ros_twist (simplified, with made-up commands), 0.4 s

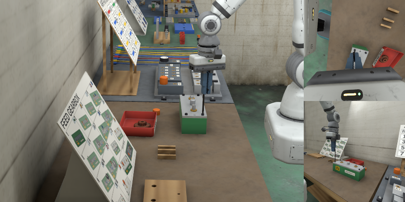R 387 47 161, 0 0 -100, 91 42 0, 4. Base. Camera 408 1660 672, 9 -94 -33, -99 -10 1

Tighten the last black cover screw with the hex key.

twist: {linear: {x: 0.000, y: 0.000, z: -0.015}, angular: {x: 0.00, y: 0.00, z: 0.00}}
gripper: {position: 0.000}
cmd_vel: {linear: {x: 0.000, y: 0.000}, angular: {z: 0.000}}
